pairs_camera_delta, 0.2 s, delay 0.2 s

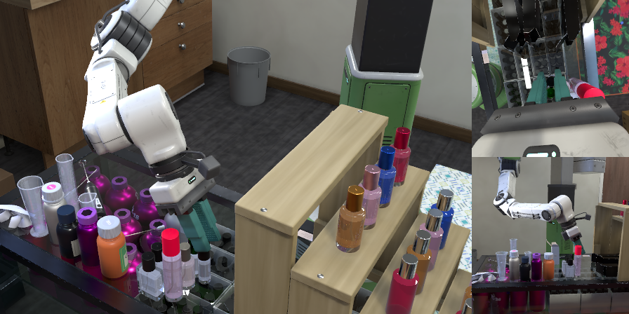R -48 133 930, 36 88 30, -52 45 -72, 20. Camera 711, 1 -84 -54

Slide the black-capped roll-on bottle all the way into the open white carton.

position x=+0 y=-5 z=-3 grip=-4
